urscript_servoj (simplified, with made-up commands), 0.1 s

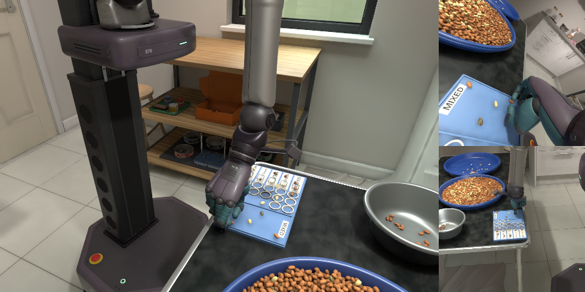R joints -13 75 -13 99 111 -28 -16, 459 -110 8, 0 -3 -100, 5 -100 3, 4, tips 17 34 106, 18 61 108, 6 44 74, -10 40 66, -21 39 60. Torso joints 749. Base. Camera 713 -513 486, -50 70 -51, 81 59 1
servoj([-0.2274, 1.3140, -0.2260, 1.7342, 1.9325, -0.4843, -0.2739])
rq_move(245)
set_thumb([0.017, 0.034, 0.106])
set_index([0.018, 0.061, 0.108])
set_middle([0.006, 0.044, 0.074])
set_ring([-0.010, 0.040, 0.066])
set_little([-0.021, 0.039, 0.060])
set_torso([0.749])
set_base([0.000, 0.000, 0.0000])

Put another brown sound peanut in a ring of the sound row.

servoj([-0.2378, 1.3160, -0.2124, 1.7304, 1.9424, -0.4996, -0.2707])
rq_move(246)
